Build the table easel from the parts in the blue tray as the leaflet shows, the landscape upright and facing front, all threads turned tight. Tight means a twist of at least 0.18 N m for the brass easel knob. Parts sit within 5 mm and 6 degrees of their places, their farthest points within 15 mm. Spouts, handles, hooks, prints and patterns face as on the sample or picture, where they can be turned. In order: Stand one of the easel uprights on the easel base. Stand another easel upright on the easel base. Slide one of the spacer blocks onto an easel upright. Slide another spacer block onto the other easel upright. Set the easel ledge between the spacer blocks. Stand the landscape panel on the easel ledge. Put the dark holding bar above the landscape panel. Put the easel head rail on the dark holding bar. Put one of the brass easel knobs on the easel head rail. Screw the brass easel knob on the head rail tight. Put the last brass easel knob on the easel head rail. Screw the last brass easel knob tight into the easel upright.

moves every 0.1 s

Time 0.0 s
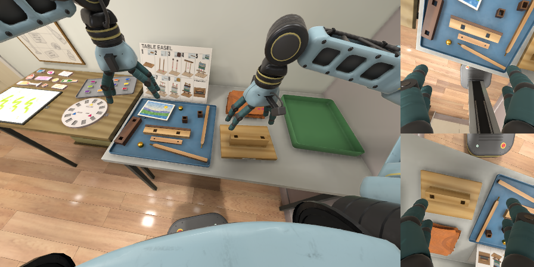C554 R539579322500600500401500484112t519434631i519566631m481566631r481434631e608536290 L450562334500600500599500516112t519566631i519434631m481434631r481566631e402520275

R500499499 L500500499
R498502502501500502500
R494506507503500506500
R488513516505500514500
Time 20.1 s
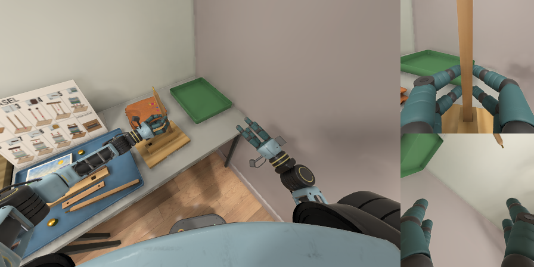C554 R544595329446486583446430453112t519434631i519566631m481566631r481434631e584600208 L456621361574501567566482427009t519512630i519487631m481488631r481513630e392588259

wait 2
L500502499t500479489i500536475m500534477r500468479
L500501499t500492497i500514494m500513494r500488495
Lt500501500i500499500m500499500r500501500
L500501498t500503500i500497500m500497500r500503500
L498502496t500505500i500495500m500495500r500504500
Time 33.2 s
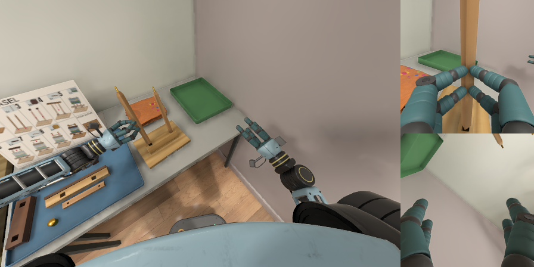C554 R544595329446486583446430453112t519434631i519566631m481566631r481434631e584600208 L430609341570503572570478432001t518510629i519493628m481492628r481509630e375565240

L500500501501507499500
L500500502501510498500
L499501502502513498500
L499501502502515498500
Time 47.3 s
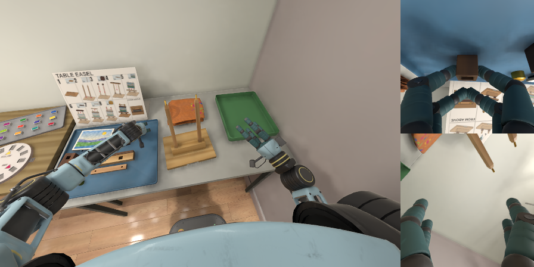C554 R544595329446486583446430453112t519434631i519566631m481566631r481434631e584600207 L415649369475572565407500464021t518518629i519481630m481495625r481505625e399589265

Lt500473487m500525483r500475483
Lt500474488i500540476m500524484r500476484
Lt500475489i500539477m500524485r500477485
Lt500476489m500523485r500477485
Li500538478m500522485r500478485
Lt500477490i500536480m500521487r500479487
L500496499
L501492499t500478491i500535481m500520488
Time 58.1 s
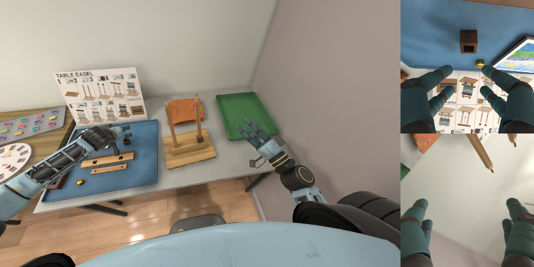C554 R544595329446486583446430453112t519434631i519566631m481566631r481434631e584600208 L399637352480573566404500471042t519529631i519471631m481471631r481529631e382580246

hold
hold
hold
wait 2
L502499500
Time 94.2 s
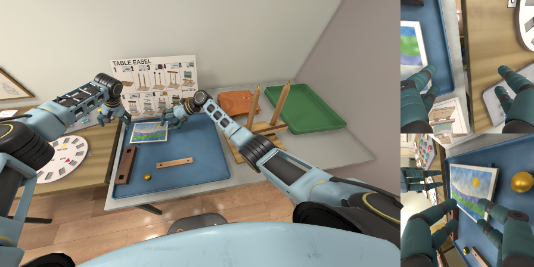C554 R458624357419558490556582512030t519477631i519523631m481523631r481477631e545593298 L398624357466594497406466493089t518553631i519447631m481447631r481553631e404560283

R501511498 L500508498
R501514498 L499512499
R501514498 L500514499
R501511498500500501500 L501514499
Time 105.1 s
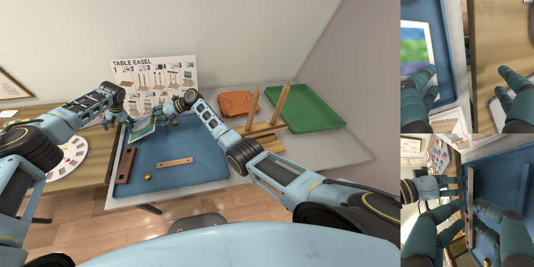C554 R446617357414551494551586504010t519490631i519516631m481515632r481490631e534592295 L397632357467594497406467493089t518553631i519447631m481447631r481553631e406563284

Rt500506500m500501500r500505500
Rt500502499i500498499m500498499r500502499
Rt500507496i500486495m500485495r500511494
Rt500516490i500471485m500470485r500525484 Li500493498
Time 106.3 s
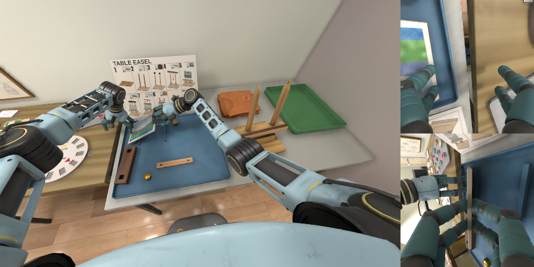C554 R446617357414551494551586504000t519496629i519511630m481511630r481496629e534592295 L397632357467594498406467493091t518553631i519446631m481446631r481553631e406563284

R503497499 L495485498i500495499m500498499
R504495499 L490474498500499501500m500500499
R507492499 L486462497i500503500m500502500
R510486499 L485460497i500505501
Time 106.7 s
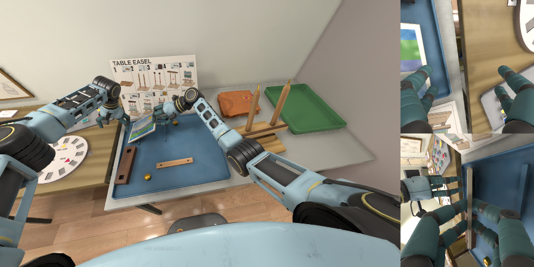C554 R447615357414551494551586504000t519496629i519511630m481511630r481496629e535592295 L394625357466594497406466492094t518553631i519442630m481445631r481553631e403560283

R514479499 L486465497
R516470499 L491477498m500501500
R519462498 L496487498
R519456492e514501505
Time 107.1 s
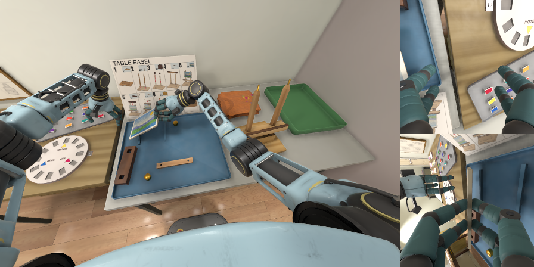C554 R452606357414551494551586504000t519496629i519511630m481511630r481496629e539593295 L390616356466594497406466492090t518553631i519446631m481447631r481553631e400556282

R518453483
R515451472 L501499499
R512450461
R510451455
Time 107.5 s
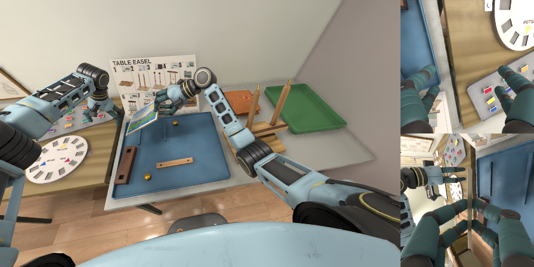C554 R457590349414551495551586504000t519496629i519511630m481511630r481496629e543596295 L390615356466594497406466492090t518553631i519446631m481447631r481553631e400556282

R508453455
R507461461
R505470470t500524483
R504481481
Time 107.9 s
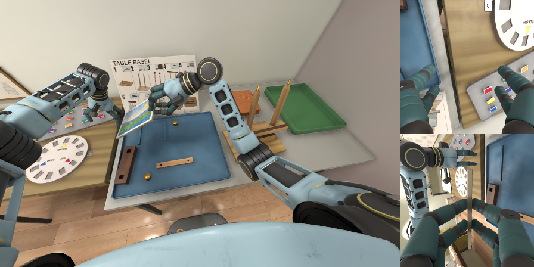C554 R460576336414551495551586504000t519496629i519511630m481511630r481496629e544598294 L390615356466594497406466492090t518553631i519446631m481447631r481553631e401556282

R502490490
hold
hold
hold
hold
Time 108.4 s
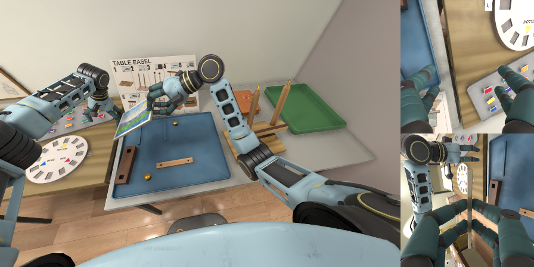C554 R460573333414551494551586504000t519496629i519511630m481511630r481496629e544597293 L390615356466594497406466492090t518553631i519446631m481447631r481553631e401556282

R501495499e501495501 L501495498e503494502
R501488499e501488501 L501488498e503487502
R501480499e501480501 L501480499e503479502
R502473498e499475501 L502473498e503475502
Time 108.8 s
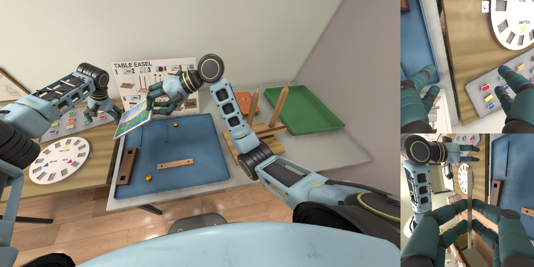C554 R460573333414551494551586504000t519496629i519511630m481511630r481496629e544598294 L390615356466594497406466492090t518553631i519446631m481447631r481553631e400556282

R502468498e499471502 L502468498e503473502
R501468499e499471502 L501468498e503473502
R501470499e499471502 L501469499e503473502
R501473499e499473501 L501472499e503474502
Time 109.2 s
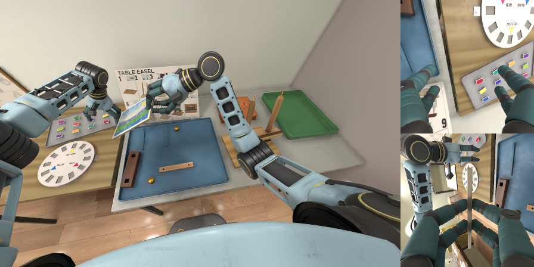C554 R460572333414551494551586504000t519496629i519511630m481511630r481496629e544598294 L390613356466594497406466492090t518553631i519446631m481447631r481553631e400556282

R501474499e500474500 L501474499e503475502
R501473499e500474500 L501473499e503475502
R501474499e500474500 L501474498e503475502
R502474499e500474500 L501473498e503475502
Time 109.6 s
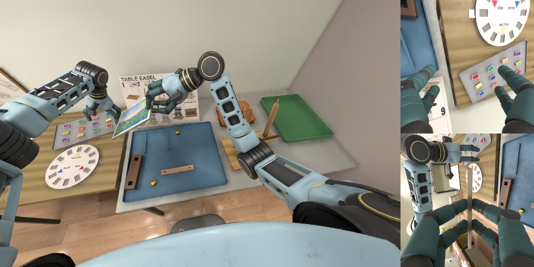C554 R460572333414551494551586504000t519496629i519511630m481511630r481496629e544598294 L390613356466594497406466492090t518553631i519446631m481447631r481553631e400556282

R502477499t500523484m500460468e501475499 L501476498e503476502
R502482499e502478498 L501481499e504479503
R501490499
hold
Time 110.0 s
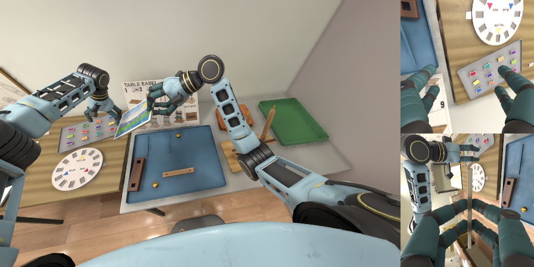C554 R460574333414551494551586504000t519496629i519511630m481511630r481496629e544598294 L390615356466594497406466492090t518553631i519446631m481447631r481553631e400556282

hold
R501498499
hold
hold
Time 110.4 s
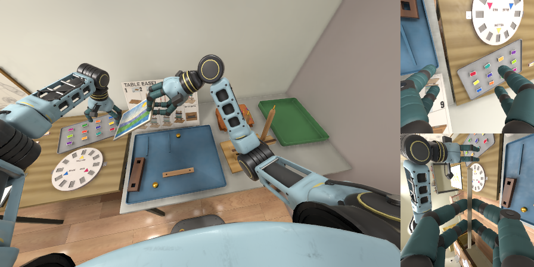C554 R460573333414551494551586504000t519496629i519511630m481511630r481496629e545597293 L390615356466594497406466492090t518553631i519446631m481447631r481553631e401556282

L502498498 B500499500
B500493500
B500482500
B500469501
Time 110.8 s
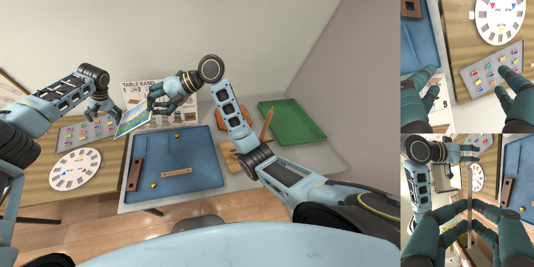C554 R461573333415552494551586504000t519496629i519511630m481511630r481496629e545597294 L391616357466594497406466492090t518553631i519446631m481447631r481553631e401556282

B499458501
L506497499 B499448501
B499441501
B500437502
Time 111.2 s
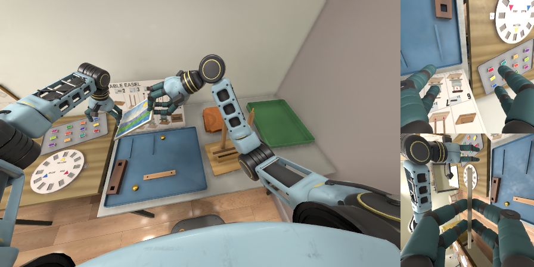C554 R461573333414551494551586504000t519496629i519511630m481511630r481496629e542598293 L391615356466594497406466492090t518553631i519446631m481447631r481553631e397556281

B500436501
B500437501
B499442501
B499449501
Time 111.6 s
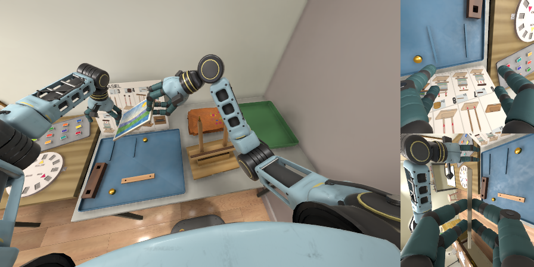C554 R460573333414551494551586503000t519496629i519511630m481511630r481496629e541597293 L390615356466594497406466492090t518553631i519446631m481447631r481553631e397556281

B499458501
B500468501
B500481501
hold
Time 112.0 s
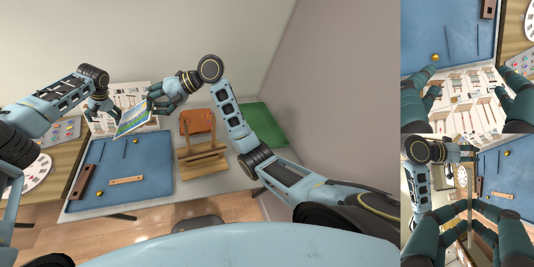C554 R460573333414551494551586503000t519496629i519511630m481511630r481496629e542597293 L389615356465594497407465492090t518553631i519446631m481447631r481553631e398556281

hold
hold
hold
hold
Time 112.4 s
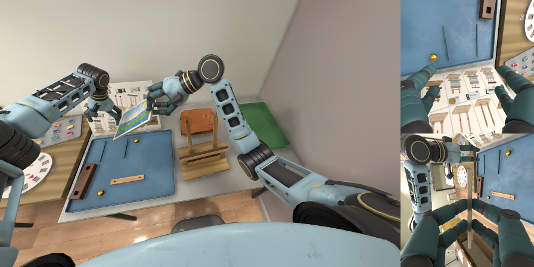C554 R460573333414551494551586504000t519496629i519511630m481511630r481496629e545597294 L390615356466594497406466492090t518553631i519446631m481447631r481553631e401556282

hold
hold
hold
hold
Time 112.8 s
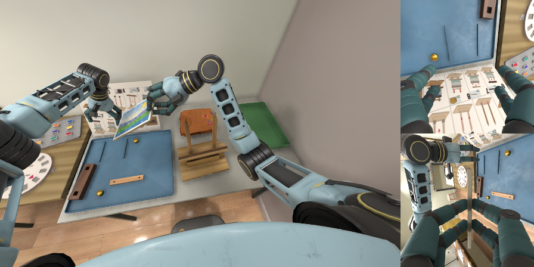C554 R460573333414551494551586504000t519496629i519511630m481511630r481496629e544597294 L390615356466594497406466492090t518553631i519446631m481447631r481553631e400556282

hold
hold
hold
R510499496500499500500 L503502498503500497500
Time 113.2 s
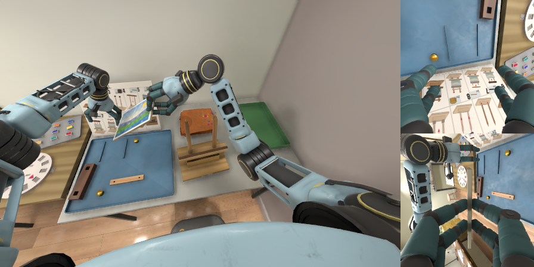C554 R460573333414551494551586504000t519496629i519511630m481511630r481496629e544597294 L390615356466594497406466492090t518553631i519446631m481447631r481553631e400556282

R520499494500498501500 L503506496507499492500
R537501489503496502500 L505514495513499485500
R551505486509494505500 L507520494518498480500
R562511483518490508500 L509527493521498475500
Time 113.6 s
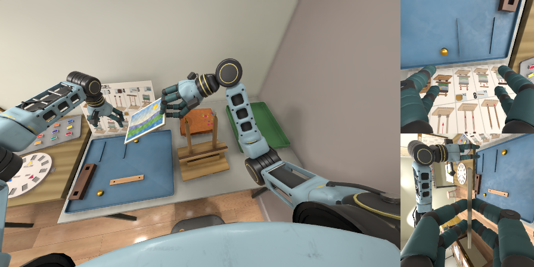C554 R473574330413549493548587511000t519496629i519511630m481511630r481496629e551601291 L392621355483598512402485486090t518553631i519446631m481447631r481553631e393558274

R567519483526487511500 L510531493523499472500
R567528483533484513500 L511533491524501471500
R565536484538482516500 L513532488525502471500
R561542485540482518500e532522439 L514529484526502472500
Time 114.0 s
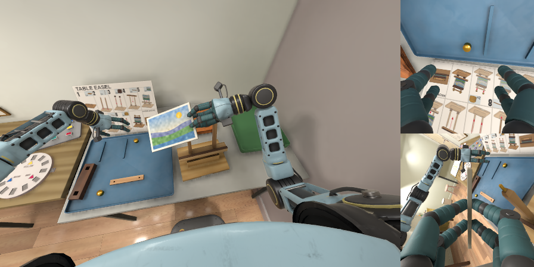C554 R496584324407536493528580553000t519496629i519511630m481511630r481496629e567611275 L397633353517591538403523489090t518553631i519446631m481447631r481553631e382566259

R557545488541484521500t500523485i500461469m500460467r500536470e520517439 L515525480527501473500
R554549494540488523500e509512448 L517520473529498476500
R550550501538490524500e503507464 L519516468529495479500
R541545508531491521500 L521511465524492485500
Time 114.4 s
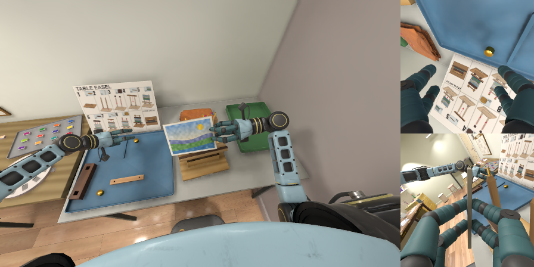C554 R514600323401514491499550586000t519496629i519511630m481511630r481496629e572616256 L404639345538565566414551499090t518553631i519446631m481447631r481553631e377571242

R532537512524490516500 L523508466518490489500
R525532514518490513500 L526507467514490492500
R520528516514490510500e511491528 L528506464512490493500
R516524517511491508500e516487531 L530503458510489494500
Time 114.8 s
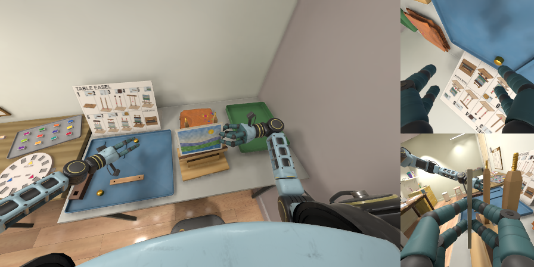C554 R522611328402501480481529594000t519496629i519511630m481511630r481496629e573615261 L413641333535549580420560498090t518553631i519446631m481447631r481553631e376574228

R512521517509492505500e517485534 L530499453509487494500e517525444
R507518516506494503500e511486530 L527495448510486495500e527528432
R502516516e507488526 L520491443510485495500e543531418
R499513514e503490520 L512488441511486496500
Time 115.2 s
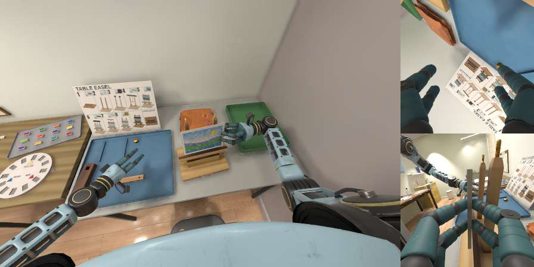C554 R524618334404499473474522594000t519496629i519511630m481511630r481496629e578610272 L422639316525538589425566493090t518553631i519446631m481447631r481553631e383582206

R499510510e501493514 L505487442510488497500
R499507507 L501488444509490499500
L500491451507493500500
L501494461506496500500
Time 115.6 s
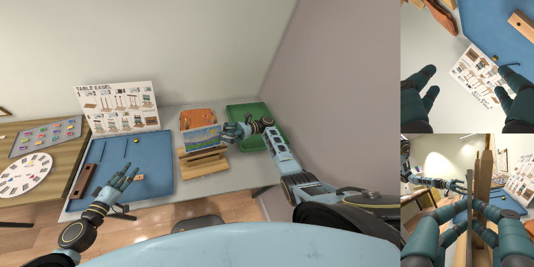C554 R524620338404499473474522594000t519496629i519511630m481511630r481496629e577608277 L422635298516529594427568492090t518553631i519446631m481447631r481553631e415590177

R500500500500500500500 L501497475
R499500500
hold
hold
